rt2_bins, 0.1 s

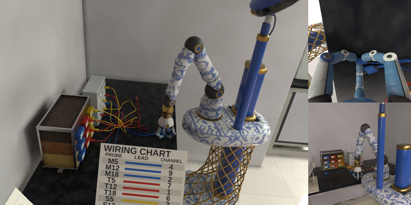R 347 71 1, 1 -1 -100, 84 -54 1, 15, tips 0 -17 132, 12 7 133, -14 8 133. Base. Camera 677 1334 990, -17 -85 -50, -99 15 7

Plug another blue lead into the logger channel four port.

0 128 128 128 128 128 128 254 128 130 127 126 126 126 131 127 126 128 128 128
